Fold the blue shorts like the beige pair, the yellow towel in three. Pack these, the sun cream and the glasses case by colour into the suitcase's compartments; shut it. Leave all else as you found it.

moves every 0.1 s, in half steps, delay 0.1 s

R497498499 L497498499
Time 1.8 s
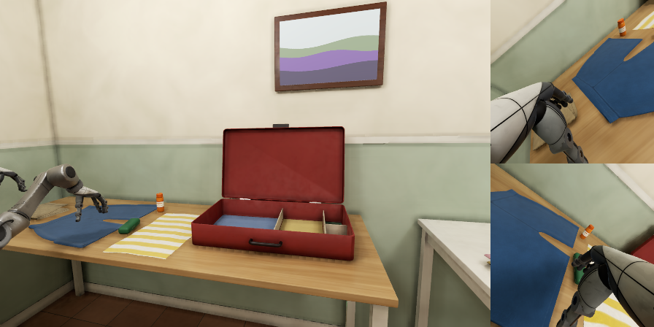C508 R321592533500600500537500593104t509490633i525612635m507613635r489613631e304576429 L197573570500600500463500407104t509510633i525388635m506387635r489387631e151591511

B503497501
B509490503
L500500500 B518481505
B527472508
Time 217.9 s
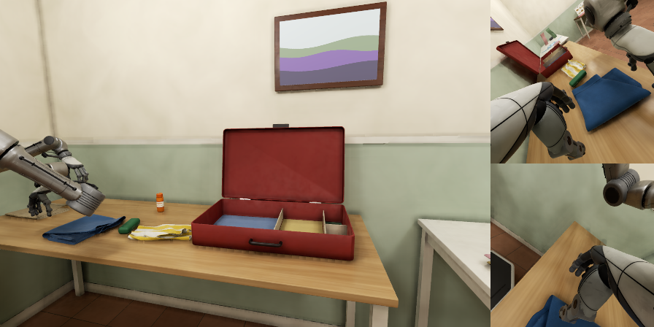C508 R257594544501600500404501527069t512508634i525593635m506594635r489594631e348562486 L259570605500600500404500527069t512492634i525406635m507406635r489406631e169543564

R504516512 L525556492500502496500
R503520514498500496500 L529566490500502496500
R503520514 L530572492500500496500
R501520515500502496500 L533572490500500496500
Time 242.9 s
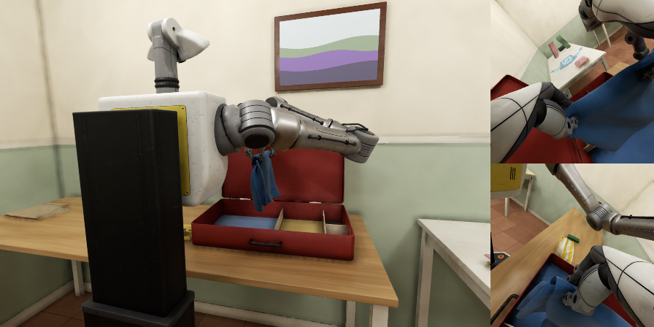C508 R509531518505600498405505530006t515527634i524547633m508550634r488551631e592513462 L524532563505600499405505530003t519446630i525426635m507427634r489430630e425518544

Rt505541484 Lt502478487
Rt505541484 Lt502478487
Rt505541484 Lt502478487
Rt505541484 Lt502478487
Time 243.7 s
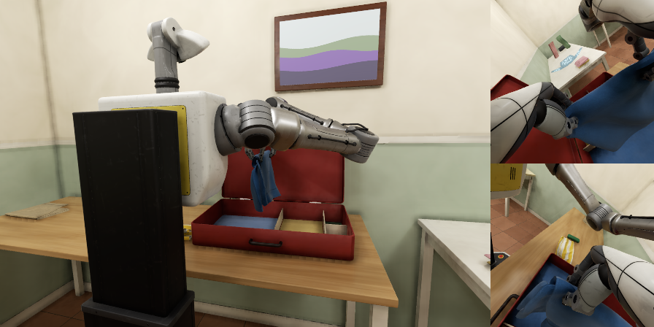C508 R509531518505600498405505530006t515527634i524547633m508550634r488551631e592513462 L524532563505600499405505530003t519446630i525426635m507427634r489430630e425518544

R496500500t505541484 L495498498t502478487
R493504504t505541484 L491504504t502478487
R490510507500498500500t505541484 L487510509500498500500t502478487
R487514511t505541484 L484514513t502478487
R486516512499498498500t505541484 L482516513500496500500t502478487
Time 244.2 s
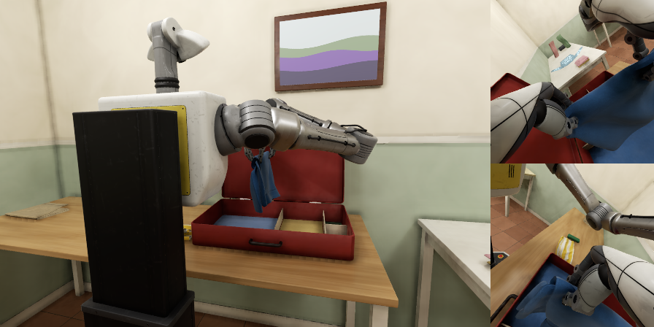C508 R509533519505600498405505529006t515527634i524547633m508550634r488551631e591514463 L523533564504600499405505530003t519446630i525426635m507427634r489430630e424519544

R486518512499498498500t505541484 L482520513t502478487
R484520513502496499500t505541484 L480522514501498502500t502478487
R485524514t505541484 L480524514501498502500t502478487
R485528514502498499500t505541484 L480526514500496500500t502478487
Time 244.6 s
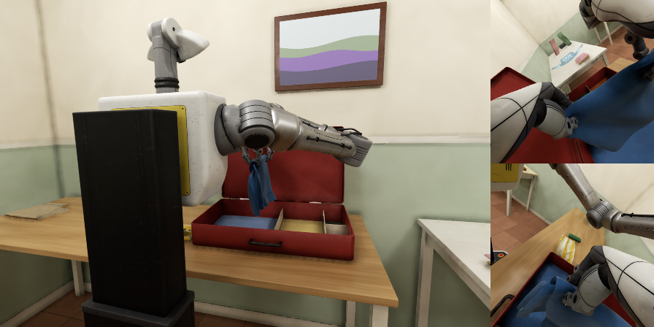C508 R506538523505600498404505527006t515527634i524547633m508550634r488551631e589517466 L520538568504600499404504528003t519446630i525426635m507427634r489430630e421521544

R484530513500498500500t505541484 L480530514t502478487
R483532511t505541484 L479532513500498500500t502478487
R481536507500498500500t505541484 L479534511t502478487
R480538505t505541484 L479538506t502478487
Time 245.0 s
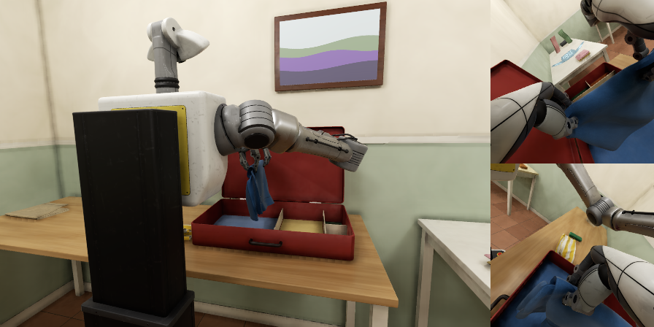C508 R503545526505600498404505526006t515527634i524547633m508550634r488551631e587521468 L516545571504600499403504526003t519446630i525426635m507427634r489430630e418525544

R481542503t505541484 L481542503t502478487
R483546502t505541484 L483546502t502478487
R485548501502500499500t505541484 L485546501t502478487
R485550501t505541484 L485550501t502478487
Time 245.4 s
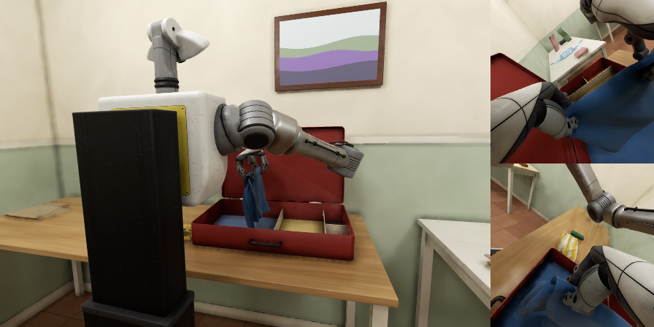C508 R500554527505600498403505525006t515527634i524547633m508550634r488551631e584527468 L513555573504600499403504526003t519446630i525426635m507427634r489430630e415530543

R483550502t505541484 L483550502t502478487
R481552503t505541484 L479552504t502478487
R477550503t505541484 L478550504t502478487
R475548504t505541484 L475550504t502478487
